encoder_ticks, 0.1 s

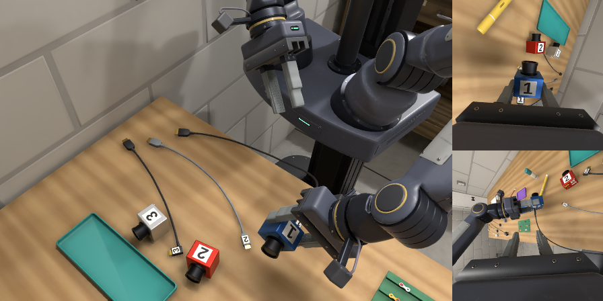R joints 85 -43 109 110 83 49 -23, 375 162 276, 26 73 -64, 16 -68 -71, 36. L joints 48 27 28 99 13 52 -12, 473 282 131, 24 -61 -75, 28 -70 66, 50. Torso joints 538. Camera 762 481 722, -41 -51 -76, -78 62 0
3016,1557,3291,3305,2992,2606,1791,36,2591,2359,2363,3173,2198,2636,1909,50,538

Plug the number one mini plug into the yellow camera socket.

3016,1557,3291,3305,2993,2607,1790,36,2492,2353,2301,3176,2086,2596,2011,40,538
